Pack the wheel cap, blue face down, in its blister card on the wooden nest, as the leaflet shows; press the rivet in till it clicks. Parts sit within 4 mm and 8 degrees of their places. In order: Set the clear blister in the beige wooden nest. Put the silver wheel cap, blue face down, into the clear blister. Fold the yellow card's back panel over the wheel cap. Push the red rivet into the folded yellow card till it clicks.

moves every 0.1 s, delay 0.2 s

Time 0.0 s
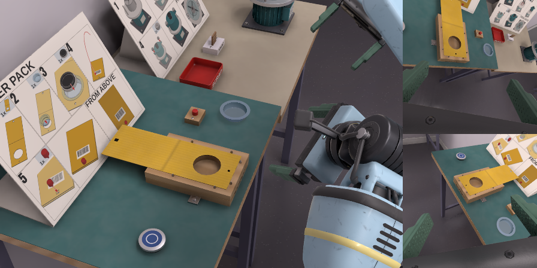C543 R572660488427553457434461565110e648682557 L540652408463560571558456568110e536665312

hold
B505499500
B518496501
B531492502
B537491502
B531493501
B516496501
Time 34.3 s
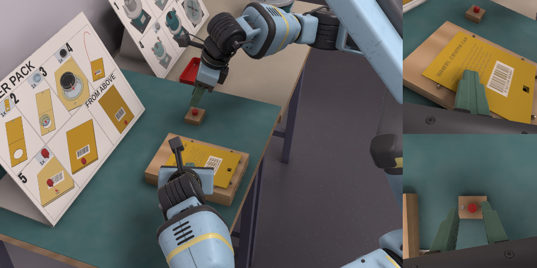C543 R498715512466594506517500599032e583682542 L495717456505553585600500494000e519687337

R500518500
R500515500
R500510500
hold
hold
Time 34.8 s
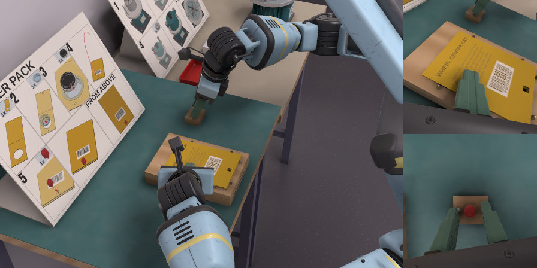C543 R498724512466594506517500599032e585687542 L495717456505553585600500494000e519688337

R500500500500500500476
hold
hold
hold
hold
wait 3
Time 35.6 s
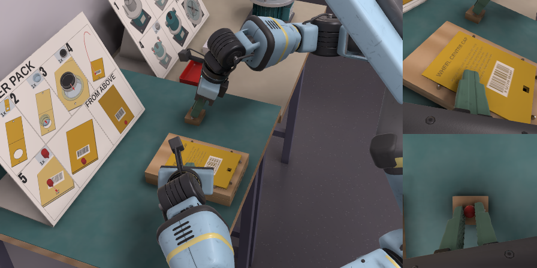C543 R498724512466594506517500599015e585687542 L495717456505553585600500494000e519687337

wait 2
R500492499500499500500
R501483497500497500500
R504476489500495500500
R509475479500494500500
R513478468500493500500
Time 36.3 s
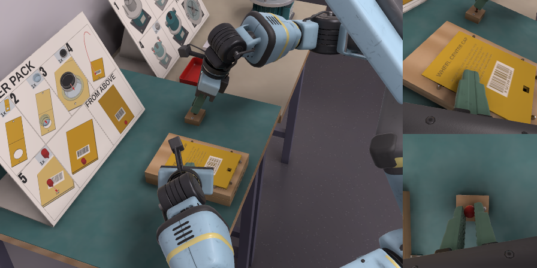C543 R498719511466594505514500599014e584686542 L495717456505553585600500494000e519687337

R517483461500492499500
R519491457500491499500
R519497455500491500500
R520501454500492500500
R520501454499492499500
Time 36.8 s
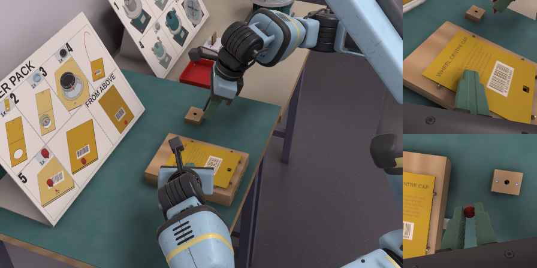C543 R506710492465594500500500600014e581683540 L495717456505553585600500494000e519687337

R520501454499491499500
R519501455500491500500
R518501458500493500500
R516501463500494500500
R512501473499495500500
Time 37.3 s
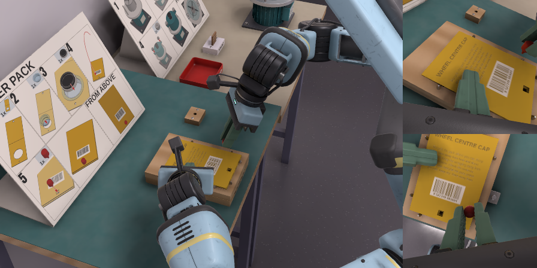C543 R516711467466594495484500599014e575685532 L495717456505553585600500494000e519687337

R507500484499496500500
R503500493
hold
hold
hold
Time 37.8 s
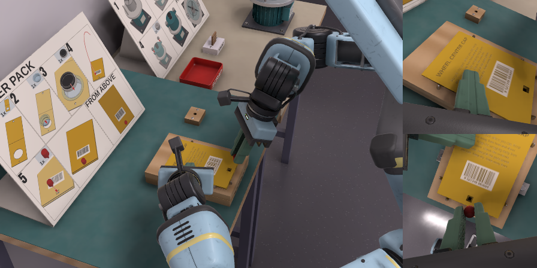C543 R520711457466594492478500598014e571686526 L495717456505553585600500494000e519687337

hold
R494505499
R489509497
R490510497
R495509499
R498508500
R499508501
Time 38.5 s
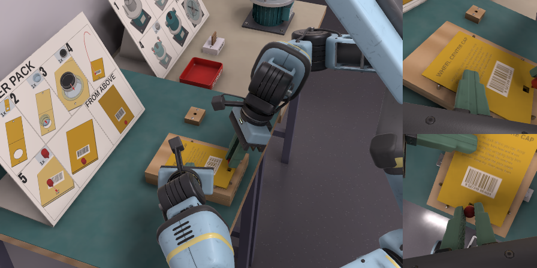C543 R517714456466594492478500598014e571687525 L495717456505553585600500494000e519687337

R500508500
R500509500
R500509500
R500511500
R500511500
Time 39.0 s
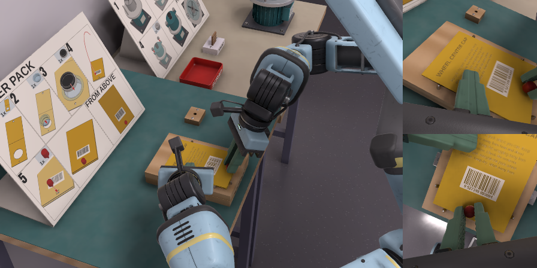C543 R517718456466594492478500598014e571689525 L495717456505553585600500494000e519687337

hold
R500507500
R500504500
R500500500
R500497500
hold
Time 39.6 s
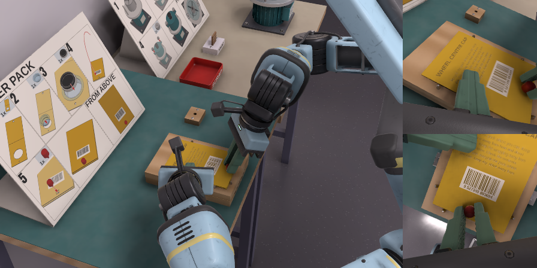C543 R517718456465593492478500598014e571689525 L495717456505553585600500494000e519688337

hold
R500498500500500500500
hold
hold
R500500500
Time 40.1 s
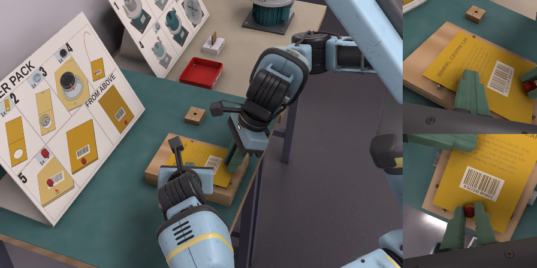C543 R517718456466594492478500598014e571688525 L494717456505552585600500494000e519687337

R500501500500500500522
hold
hold
hold
R500499500 L500500500
R500491501500502500500 L499494499e498493500
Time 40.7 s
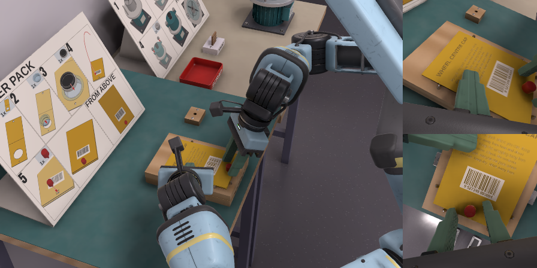C543 R517718456467594492478500598036e571688525 L495717456505553585600500494000e519687337

R500482503500504500524e497487501 L498485496500500500540
R502475516500506500500 L498477487
R504473532500508500500 L498473477
R506477545500510500500 L498474467
R506482550500510500500 L498477462
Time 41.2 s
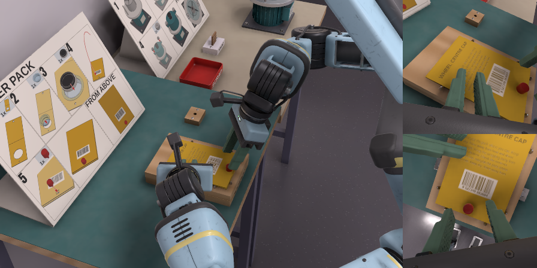C543 R517709461466594495485500599059e572683529 L494710452505553585600500494028e520683332

R506486549500510499500e523482533 L498481462
R505487546501509499500e523479531 L498483465
R504490535501506500500 L498487474
R503494523500504500500 L499491483
R501497511 L499496492
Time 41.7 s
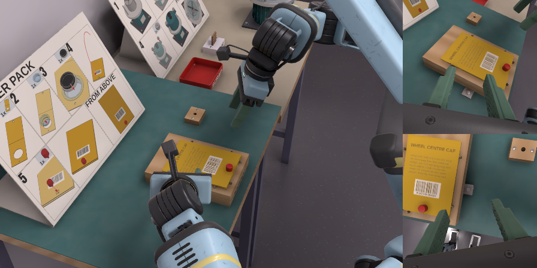C543 R521701483465594500501500600060e582676542 L493700434505553585600500494040e526679320

R500499504
hold
hold
hold
hold
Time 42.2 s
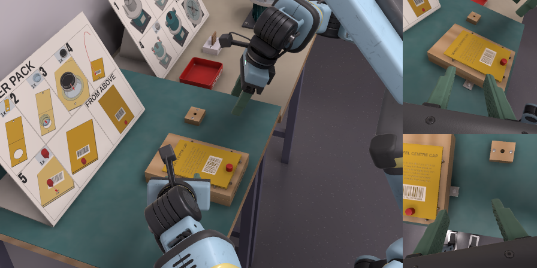C543 R522699490465594501504500600060e585675546 L492697430505553585600500494040e528678317

hold
hold
hold
hold
hold
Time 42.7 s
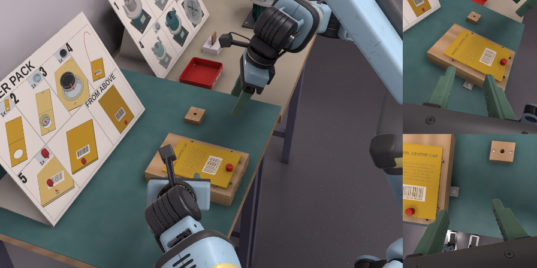C543 R522699490465594501505500600060e585675546 L492698430505553585600500494040e528678317

hold
hold
hold
hold
hold
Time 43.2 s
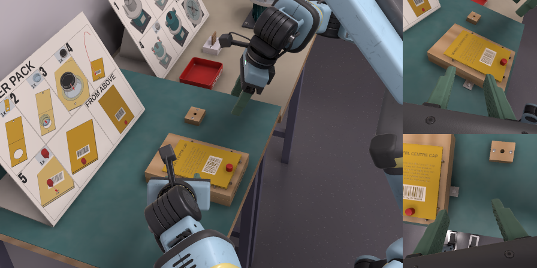C543 R522699490465594501505500600060e585675546 L492698430505553585600500494040e528678317

done
